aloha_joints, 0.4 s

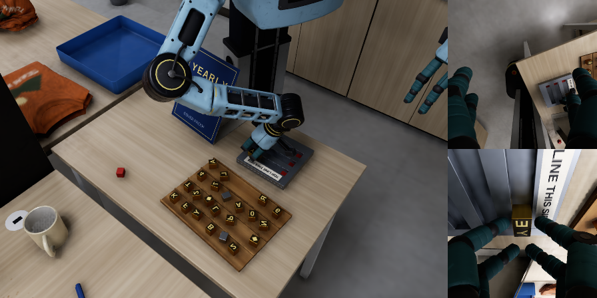R joints 46 53 -92 117 -114 87 -44, 229 -215 45, -39 -16 -91, 39 -92 0, 28, tips 19 -22 130, 19 22 131, -19 11 128, -19 -11 127. L joints 93 16 -78 77 -90 103 -29, 511 38 360, 0 0 -100, 0 -100 0, 112, tips 19 66 131, 19 -66 131, -19 -66 131, -19 66 131. Torso joints 746. Base. Camera 811 -626 836, -59 32 -75, 47 88 0
[1.618, 0.276, -1.358, 1.340, -1.579, 1.802, -0.503, 1.00, 0.019, 0.066, 0.131, 0.019, -0.066, 0.131, -0.019, -0.066, 0.131, -0.019, 0.066, 0.131, 0.811, 0.932, -1.614, 2.045, -1.986, 1.526, -0.774, 0.25, 0.019, -0.022, 0.130, 0.019, 0.022, 0.131, -0.019, 0.011, 0.128, -0.019, -0.011, 0.127, 0.746, 0.000, 0.000, 0.000]

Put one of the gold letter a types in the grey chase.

[1.618, 0.276, -1.358, 1.341, -1.579, 1.802, -0.502, 1.00, 0.019, 0.066, 0.131, 0.019, -0.066, 0.131, -0.019, -0.066, 0.131, -0.019, 0.066, 0.131, 0.828, 0.998, -1.583, 2.112, -1.934, 1.543, -0.751, 0.24, 0.019, -0.021, 0.131, 0.019, 0.023, 0.131, -0.019, 0.019, 0.131, -0.019, -0.019, 0.131, 0.746, 0.000, 0.000, 0.000]
